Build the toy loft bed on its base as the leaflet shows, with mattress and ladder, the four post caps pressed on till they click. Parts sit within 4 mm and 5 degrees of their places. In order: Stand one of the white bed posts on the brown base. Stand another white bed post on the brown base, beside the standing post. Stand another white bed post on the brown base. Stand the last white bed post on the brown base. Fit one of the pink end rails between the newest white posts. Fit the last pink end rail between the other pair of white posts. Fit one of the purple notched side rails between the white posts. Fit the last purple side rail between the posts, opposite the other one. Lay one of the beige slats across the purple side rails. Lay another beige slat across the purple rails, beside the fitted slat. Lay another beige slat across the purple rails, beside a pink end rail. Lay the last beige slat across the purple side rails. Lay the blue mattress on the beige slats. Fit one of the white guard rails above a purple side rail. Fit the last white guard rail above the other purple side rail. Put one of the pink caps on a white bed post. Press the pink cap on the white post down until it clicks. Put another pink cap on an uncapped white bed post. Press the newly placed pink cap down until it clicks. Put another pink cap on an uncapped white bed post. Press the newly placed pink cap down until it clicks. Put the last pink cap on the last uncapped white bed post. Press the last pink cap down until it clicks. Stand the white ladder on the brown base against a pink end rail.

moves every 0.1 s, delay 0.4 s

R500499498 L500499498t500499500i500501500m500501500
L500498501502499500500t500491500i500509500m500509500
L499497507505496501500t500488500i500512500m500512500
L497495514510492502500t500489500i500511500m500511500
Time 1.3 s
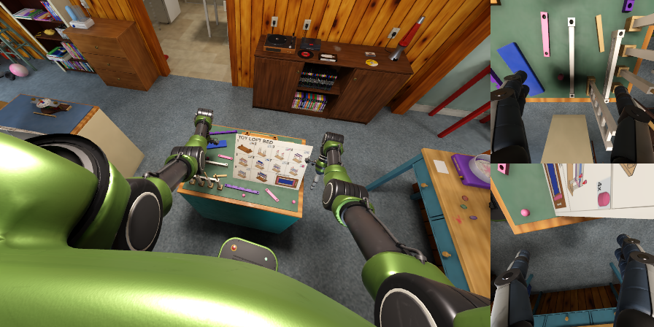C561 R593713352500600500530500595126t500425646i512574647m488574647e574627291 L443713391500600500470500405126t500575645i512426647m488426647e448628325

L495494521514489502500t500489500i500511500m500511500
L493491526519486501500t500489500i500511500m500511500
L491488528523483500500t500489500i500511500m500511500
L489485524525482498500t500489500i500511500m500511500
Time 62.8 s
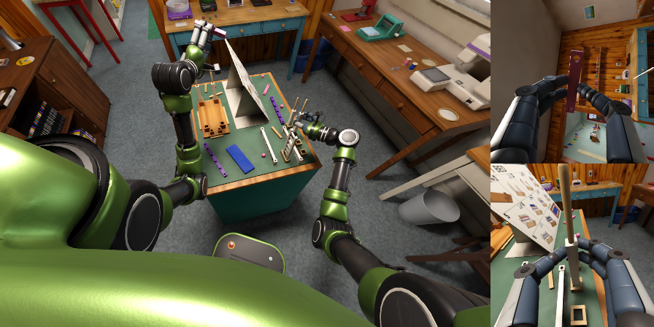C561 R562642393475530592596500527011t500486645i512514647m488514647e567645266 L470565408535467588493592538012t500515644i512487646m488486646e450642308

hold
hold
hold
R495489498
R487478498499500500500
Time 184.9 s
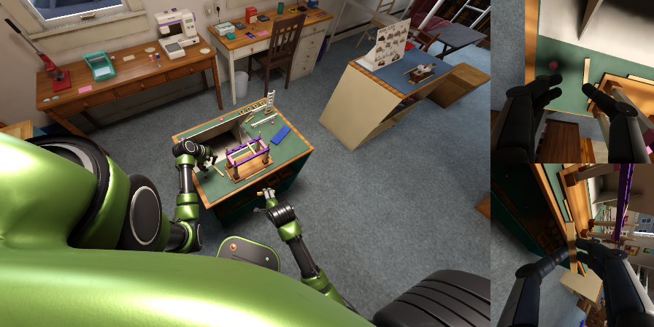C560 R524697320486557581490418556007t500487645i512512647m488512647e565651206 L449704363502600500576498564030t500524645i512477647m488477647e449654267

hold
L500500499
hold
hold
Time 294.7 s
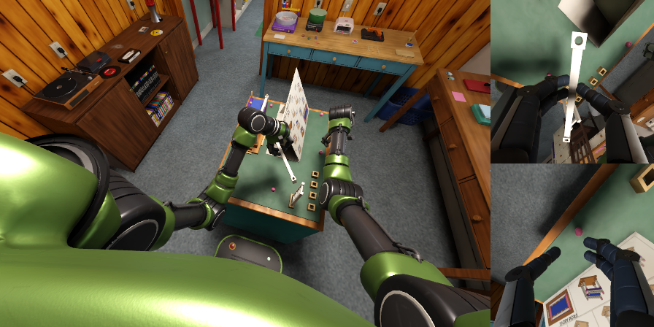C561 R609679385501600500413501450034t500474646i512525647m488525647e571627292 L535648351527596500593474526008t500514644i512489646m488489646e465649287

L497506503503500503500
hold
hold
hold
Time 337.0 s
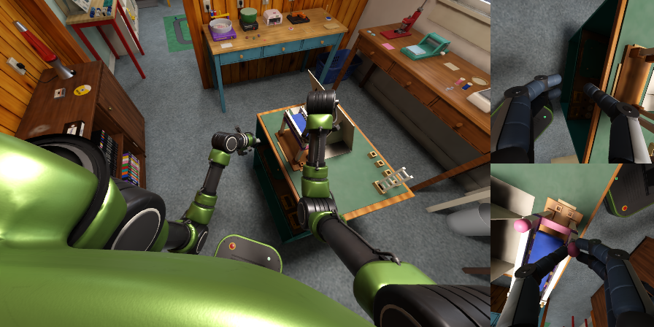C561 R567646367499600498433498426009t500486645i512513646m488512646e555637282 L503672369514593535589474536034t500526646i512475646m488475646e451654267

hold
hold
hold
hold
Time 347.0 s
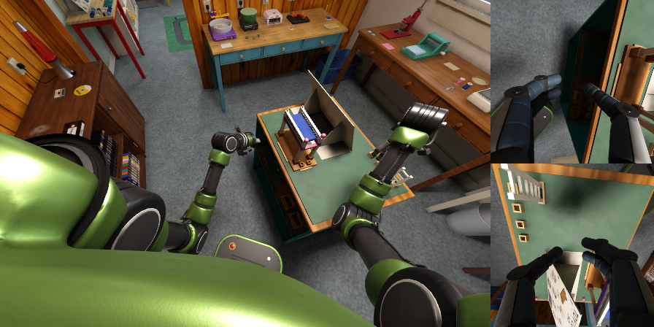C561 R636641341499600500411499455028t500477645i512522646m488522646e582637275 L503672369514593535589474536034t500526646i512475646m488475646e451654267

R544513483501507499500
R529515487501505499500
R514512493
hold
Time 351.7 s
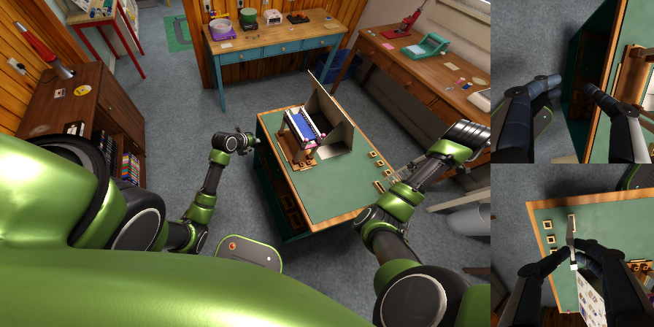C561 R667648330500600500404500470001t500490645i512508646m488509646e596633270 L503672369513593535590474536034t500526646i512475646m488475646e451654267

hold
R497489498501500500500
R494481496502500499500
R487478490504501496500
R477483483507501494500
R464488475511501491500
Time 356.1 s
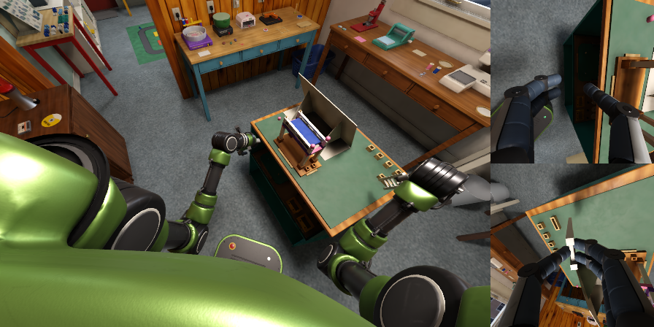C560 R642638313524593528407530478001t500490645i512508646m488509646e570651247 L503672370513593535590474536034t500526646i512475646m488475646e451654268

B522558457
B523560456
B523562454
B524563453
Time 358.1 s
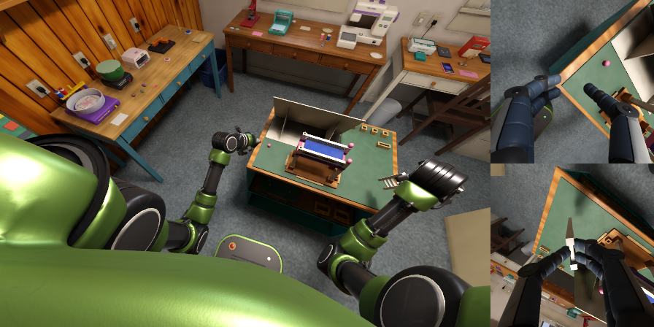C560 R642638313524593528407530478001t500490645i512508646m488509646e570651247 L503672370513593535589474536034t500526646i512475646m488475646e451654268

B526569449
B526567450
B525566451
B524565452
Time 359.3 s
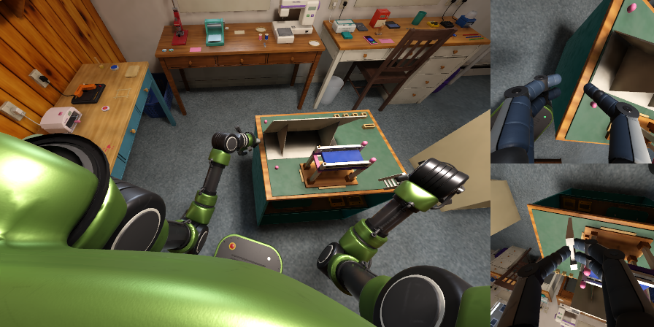C561 R642638313524593528407530478001t500490645i512508646m488509646e570651246 L503672369514593535589474536034t500526646i512475646m488475646e451654268

B517546466
B516543468
B514540471
B513537473
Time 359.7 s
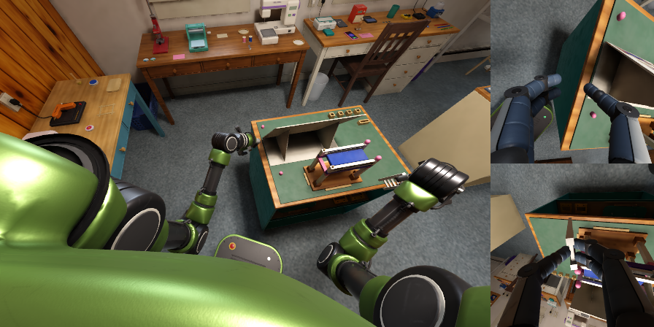C561 R642638312524593528407530478001t500490645i512508646m488509646e570651246 L503672369514593535589474536034t500526646i512475646m488475646e451654267

B512534475
B511530477
B509527480
B508525482
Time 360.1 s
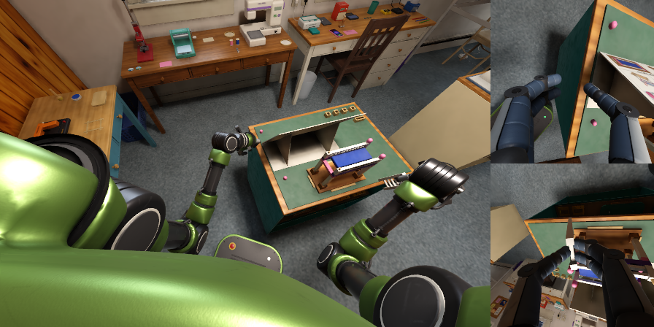C561 R642638312524593528407530478001t500490645i512508646m488509646e570651246 L503672369514593534589474536034t500526646i512475646m488475646e451654267

B507521484
B506518487
B505514490
B504511492
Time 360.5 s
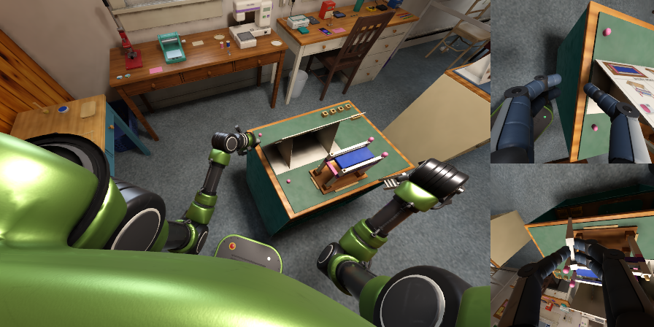C561 R642638312524593528407530478001t500490645i512508646m488509646e570651246 L503672369514593535589474536034t500526646i512475646m488475646e451654267

B502507494
B501504497
hold
hold
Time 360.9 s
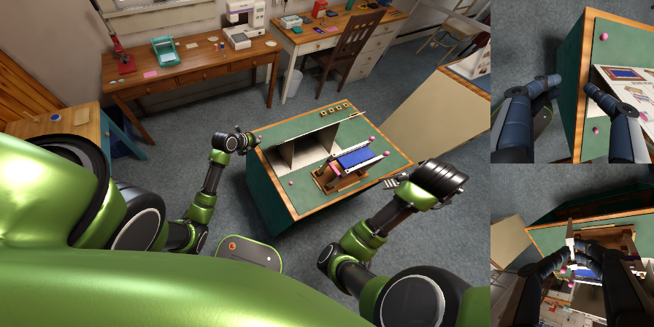C561 R642638312524593528407530478001t500490645i512508646m488509646e570651246 L503672369514593535589474536034t500526646i512475646m488475646e451654267

hold
hold
hold
L503502508498500501500
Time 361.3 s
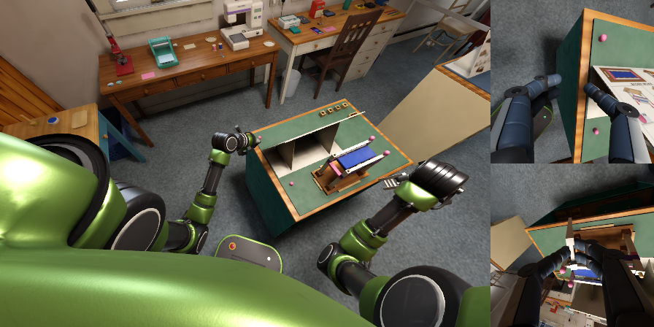C561 R642638312524593528407530478001t500490645i512508646m488509646e570651246 L503672369514593535589474536034t500526646i512475646m488475646e451654267

L507504519495500502500
L513508533492500503500
L518511543489500504500
L521513550488500505500
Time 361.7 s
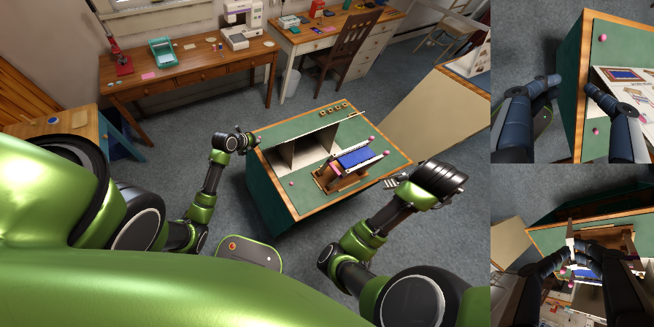C561 R642639312524593528407530478001t500490645i512508646m488509646e570651246 L503672369513593534590474536034t500526646i512475646m488475646e451654267

L522513554487500505500
L522513555486500505500
L522514555486500505500
L521515551488500504500
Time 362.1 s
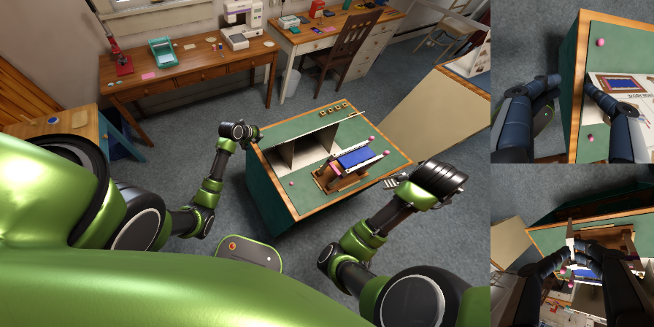C561 R642639313524593528407530478001t500490645i512508646m488509646e570651246 L508675381510596525590481538034t500526646i512475646m488475646e456652280

L518516544490500504500
L512518530493500503500
L507518517
L502514507
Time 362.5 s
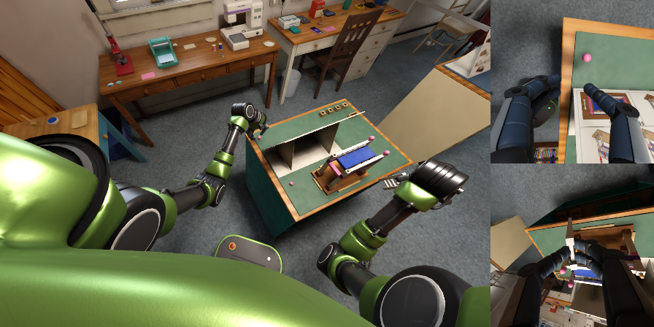C561 R642639312524593528407530478001t500490645i512508646m488509646e570651246 L515681399503600508591493540034t500526646i512475646m488475646e465642304

L500507502500500500500
hold
hold
hold
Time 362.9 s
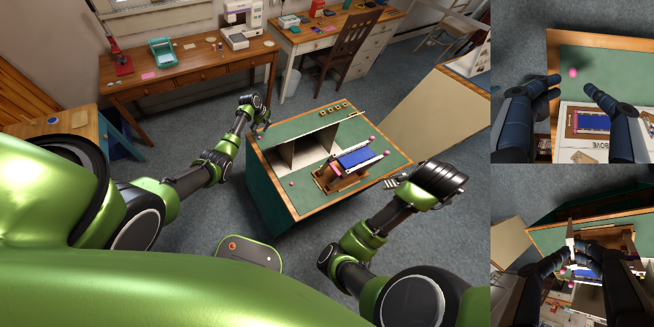C561 R642639312524593528407530478001t500490645i512508646m488509646e570651245 L519687409500600500591500541034t500526646i512475646m488475646e472629320

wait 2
L499508499t500499500
L499516499t500496499i500503500m500502500
L499523499501500499500t500497500
L499525499t500498500i500501500m500501500
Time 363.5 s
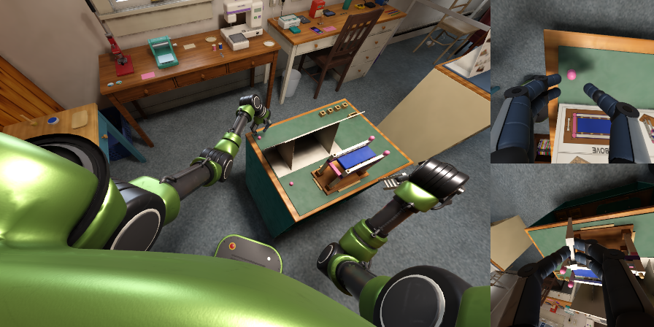C561 R642639312524593528407530478001t500490645i512508646m488509646e570651246 L519688409500600500591500541034t500526646i512475646m488475646e472628321

L499524499t500495498i500503499m500504499
L499520499t500499500i500500501m500500501
L499512499500500500500t500497500i500503500m500502500
Lt500501502i500501501m500501501
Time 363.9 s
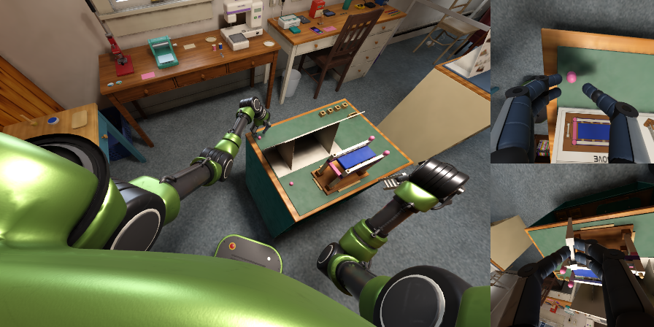C561 R642638312524593528407530478001t500490645i512508646m488509646e570651246 L520693409500600500591500541030t500523645i512477646m488477646e472628322

Lt500498500i500502500m500502500
Lt500501500i500500501m500501500
Li500499500
Li500499500
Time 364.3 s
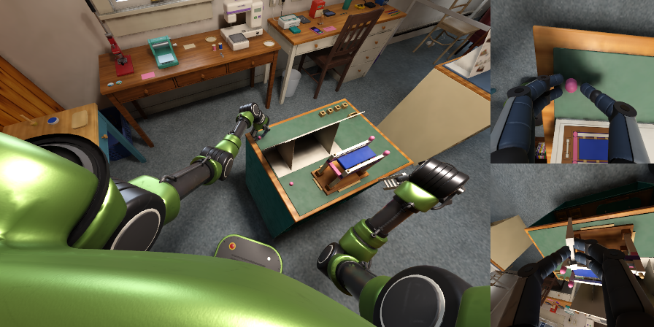C561 R642638312524593528407530478001t500490645i512508646m488509646e570651246 L519700409500600500591499541026t500521645i512479647m488478646e472627322

hold
Lt500496500i500505500m500504500
Lm500505500
Lt500496500i500506500m500505500
Lt500496500i500506500m500505500
Lt500496500i500506500m500505500
Lt500496500i500506500m500505500
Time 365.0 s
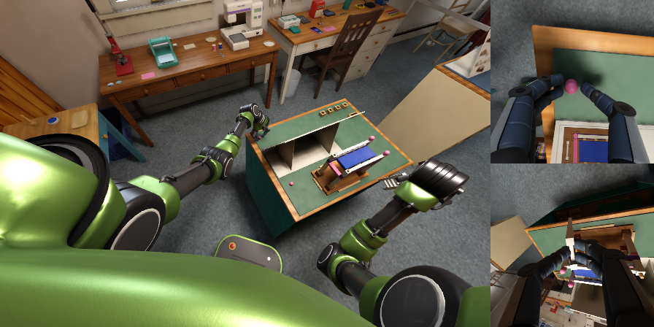C561 R642639312524593528407530478001t500490645i512508646m488509646e570651246 L519700409500600500591499540024t500521645i512480647m488480647e472627323

Lt500499500i500502499m500501500
Lt500496498i500503498m500503498
Lt500492496i500506497m500505497
Lt500490496i500507497m500507497
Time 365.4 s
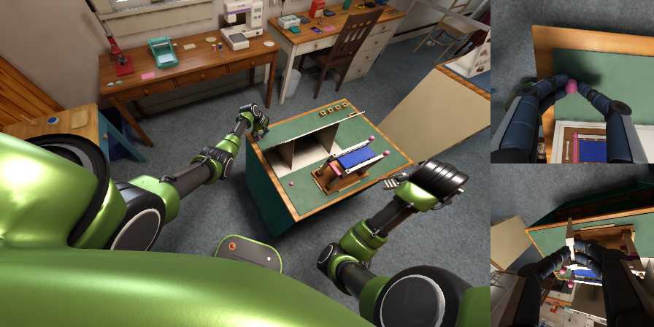C561 R642639312524593528407530478001t500490645i512508646m488509646e570651246 L519700409500600500591499540012t500516645i512487647m488486647e472627323

L499498499t500492497
L499490499
L499482499
L500476499
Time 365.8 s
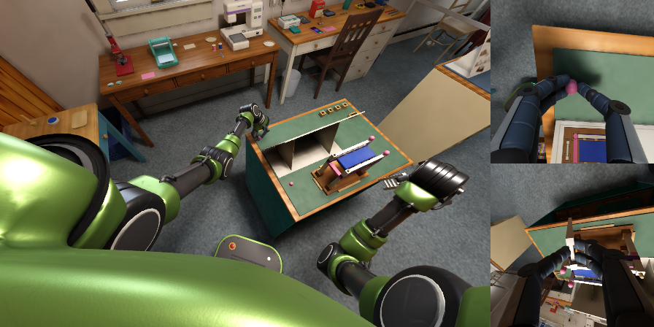C561 R642639312524593528407530478001t500490645i512508646m488509646e570651246 L519700409500600500591499540010t500514645i512489646m488487646e472627323

L499476499
L499483498
hold
hold
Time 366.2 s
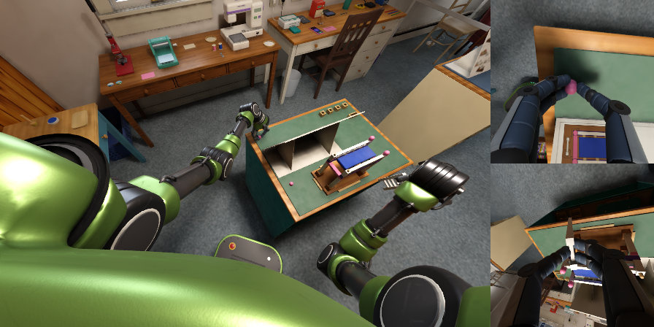C561 R642639312524593528407530478001t500490645i512508646m488509646e570651246 L519698409501600500591499540009t500514645i512489646m488487646e472628322

hold
hold
hold
hold
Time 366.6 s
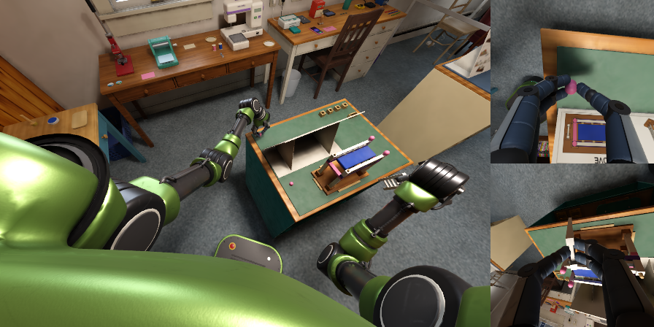C561 R642638312524593528407530478001t500490645i512508646m488509646e570651246 L519692409501600501591499541009t500514645i512489646m488487646e472629321

hold
L502487497500501500500
L507475493499502500500
L515460486498505500500
L523452480496507500500
L530447475495510500500
L534446472495511500500
L536446470495512500500
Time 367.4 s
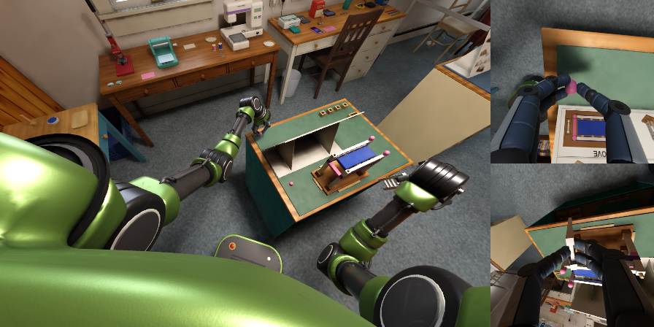C561 R642639312524593528407530478001t500490645i512508646m488509646e570651246 L520689408501600500592499540009t500514645i512489646m488487646e472629321

L536447469495512500500
L537448469495513499500
L538448468496515499500
L539449468498516498500
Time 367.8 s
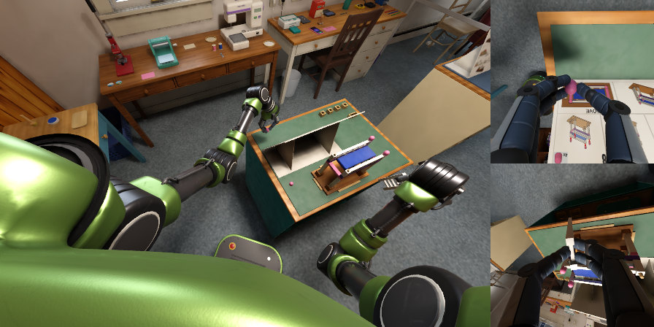C561 R642638312524593528407530478001t500490645i512508646m488509646e570651246 L528674402500600496595501532009t500514645i512489646m488487646e476628320

L540450467500518497500
L540452466501520496500
L541454465503522496500
L542456465505523496500
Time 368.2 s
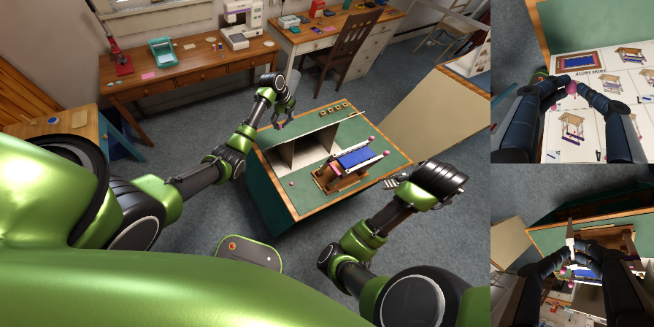C561 R642639312524593528407530478001t500490645i512508646m488509646e570651246 L542655391500600491599502515009t500514645i512489646m488487646e483623321

L544461463506524497500
L547470460506524498500
L550480457505524499500
L550496455504522500500
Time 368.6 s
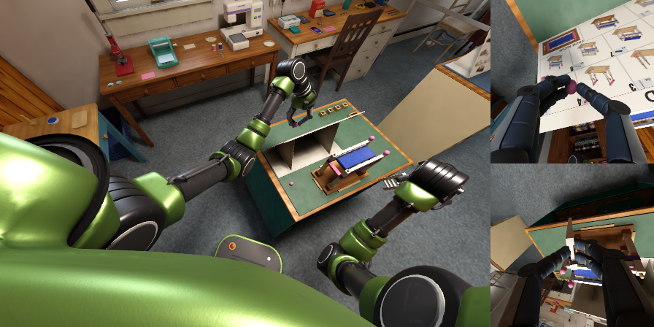C561 R642639312524593528407530478001t500490645i512508646m488509646e570651246 L556638380501600492600498493009t500514645i512489646m488487646e492618321

L549510455502519501500
L545524457501516502500
L540530462500513502500
L530532471500510501500
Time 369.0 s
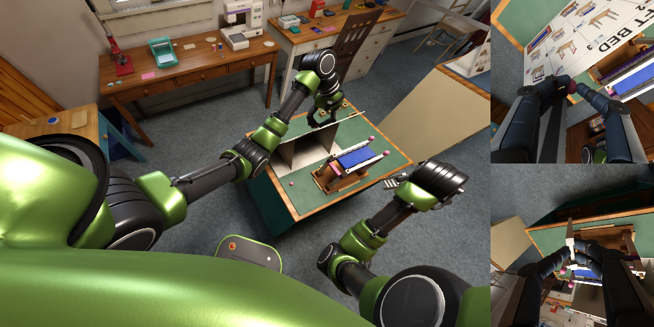C561 R642639312524593528407530478001t500490645i512508646m488509646e570651246 L572628367503600499594497465009t500514645i512489646m488487646e502613318

L519529481500506501500i500505498m500508497
L508519490500503500500
L502509495
hold
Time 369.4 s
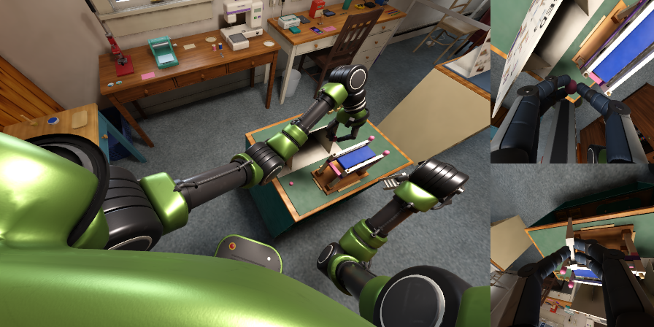C561 R641639312524593528407530478001t500490645i512508646m488509646e569651246 L588633353500600500585500447009t500514645i512489646m488487646e511609312

hold
hold
hold
hold
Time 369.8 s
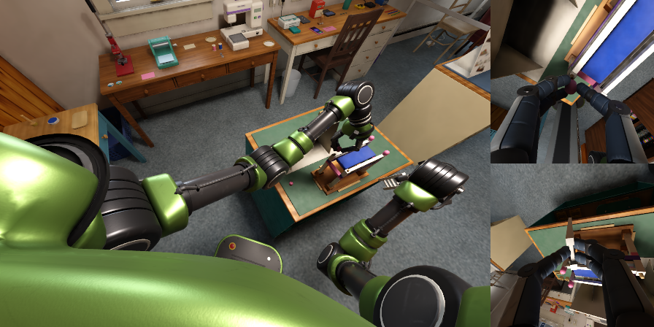C561 R641639312524593528407530478001t500490645i512508646m488509646e569651246 L594641348499600500581501442009t500514645i512489646m488487646e513609309

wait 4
L498499500
L498498500
hold
hold
hold
L498504498
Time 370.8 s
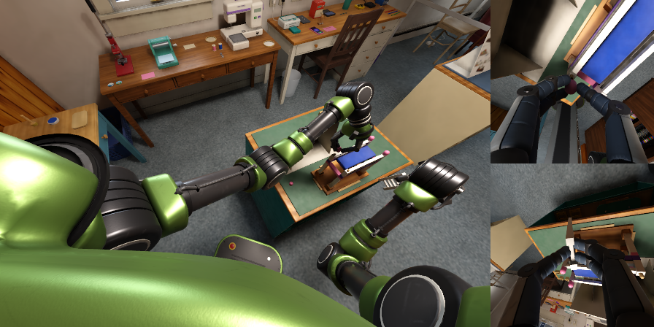C561 R641639312524593528407530478001t500490645i512508646m488509646e569651246 L594641348499600500581501442009t500514645i512489646m488487646e513610309

L498509498
L498513498
L498513498
L499512498500501500500
L499510499
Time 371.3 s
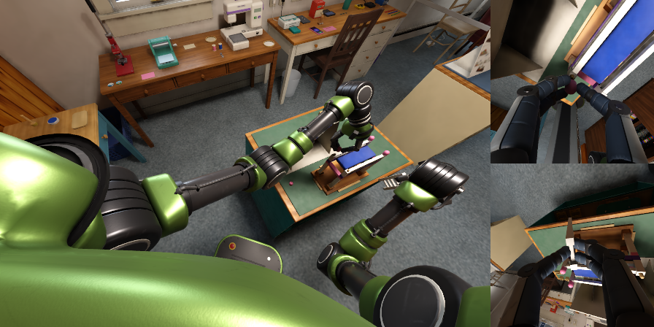C561 R641639312524593528407530478001t500490645i512508646m488509646e569651246 L593641348500600500581501442009t500514645i512489646m488487646e512610309

L499508499
L498507499
hold
hold
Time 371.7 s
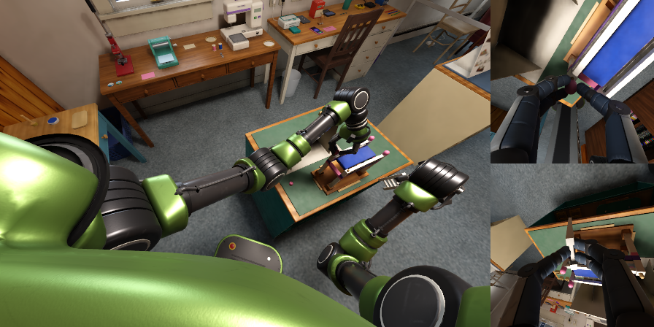C561 R641639312524593528407530478001t500490645i512508646m488509646e569651246 L593646348499600500581501442009t500514645i512489646m488487646e512611308

hold
hold
hold
hold
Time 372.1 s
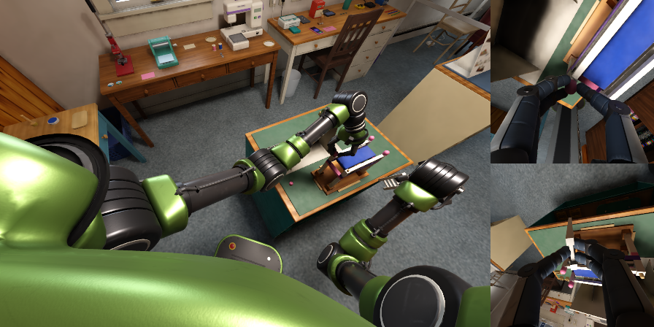C561 R641639312524593528407530478001t500490645i512508646m488509646e569651246 L593649348499600500581501441009t500514645i512489646m488487646e511612308

hold
Lt500496499i500503500m500504499
Lt500499500i500501500m500501500
Lt500501500i500499500m500498500
Lt500503500i500497500m500497500
Lt500504500i500496500m500496500
Lt500505500i500492500m500495500
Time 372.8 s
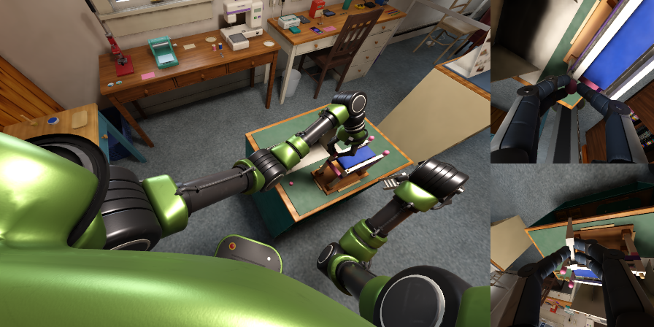C561 R641639312524593528407530478001t500490645i512508646m488509646e569651246 L593649348499600500581501441010t500514645i512489647m488487646e511612308

hold
hold
hold
Lt500501500m500499500
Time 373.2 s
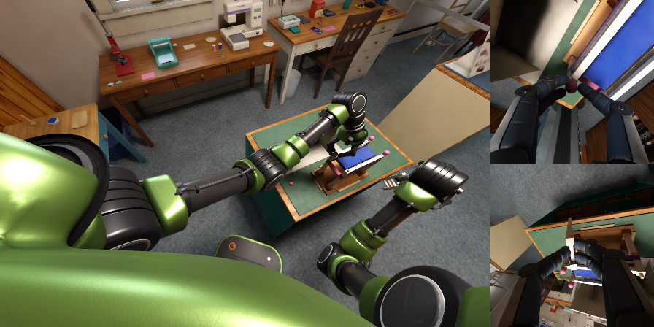C561 R641639312524593528407530478001t500490645i512508646m488509646e569651246 L593649348499600500581501441017t500518645i512485647m488483647e511612308

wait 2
L497491500501500501500
L495484502
L490481506502500502500
L486485509503500503500
L486493508
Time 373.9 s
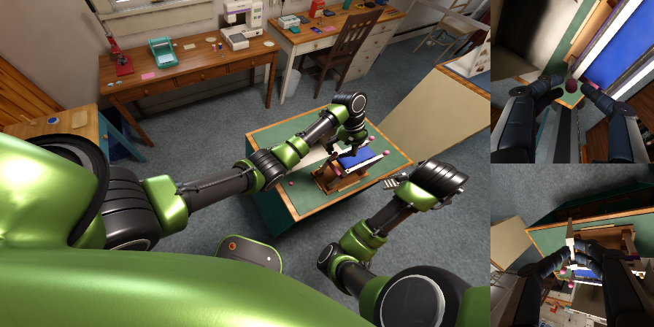C561 R641639312524593528407530478001t500490645i512508646m488509646e569651246 L593649348499600500581501441025t500521645i512480647m488480647e511612308

L489501506502500502500
L493507503
L496510501
L498512499
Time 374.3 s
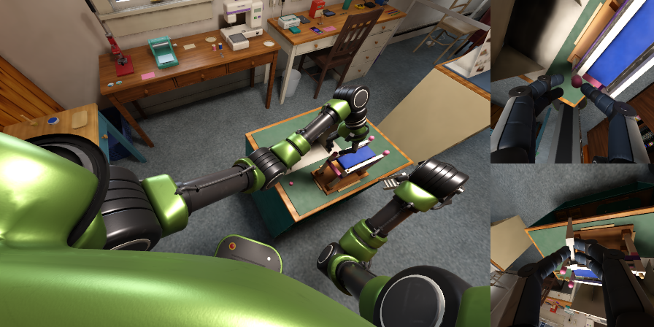C561 R641639312524593528407530478001t500490645i512508646m488509646e569651246 L591644350497600502581504441025t500521645i512479647m488480647e511611309

L498515499t500502501
Lt500503502
L497513500t500505503
Lt500507504
